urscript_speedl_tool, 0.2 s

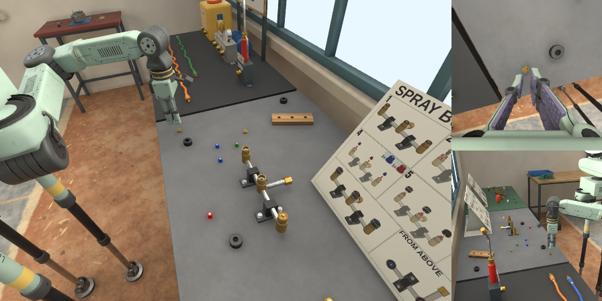R -210 448 666, 0 100 -1, -3 -1 -100, 14. Base. Camera 1313, -5 68 73, 100 8 0

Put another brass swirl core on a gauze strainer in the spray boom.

speedl(in_tool([-0.007, -0.008, 0.052, 0.00, 0.00, 0.00]), a=5)
rq_move(225)
set_base([0.000, 0.000, 0.00])
